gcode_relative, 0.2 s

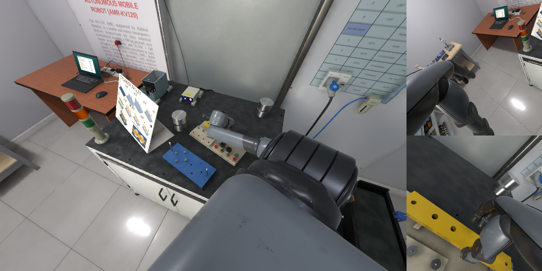R 420 -585 54, 0 -2 -100, 4 -100 2, 54, tips 17 11 124, 27 82 125, 6 82 125, -13 40 66. L 429 392 634, 0 0 -100, -100 0 0, 96, tips 17 13 122, 29 -106 123, 6 -107 125, -18 -107 121. Base. Head -47 51. Camera 102 -56 754, 43 -46 -78, -73 -68 0

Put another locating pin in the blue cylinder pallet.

T1 G91 G1 X7.7 Y16.3 Z10.6 A-0.2 B0.2 C-2.8 S36.4
T1 M100 (thumb) -0.1 5.4 0.0
T1 M100 (index) -0.4 -3.9 0.0
T1 M100 (middle) 0.0 -4.0 -0.5
